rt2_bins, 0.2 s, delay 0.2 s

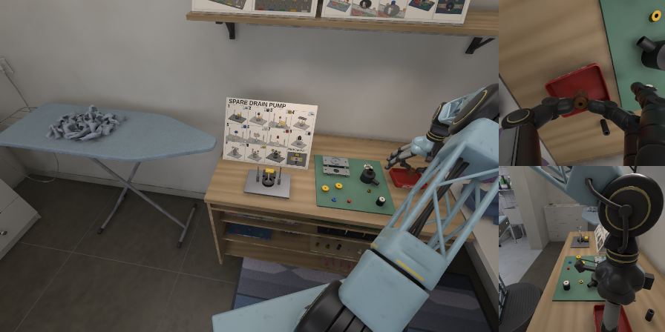R 554 -688 878, 0 0 -100, 70 72 0, 19, tips 0 -24 159, 30 94 176, 0 19 160, -30 95 176. Camera 19 183 1638, 68 -17 -71, -24 -97 0

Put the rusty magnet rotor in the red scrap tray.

0 128 126 119 128 128 130 247 128 128 128 128 128 128 128 128 128 128 128 128
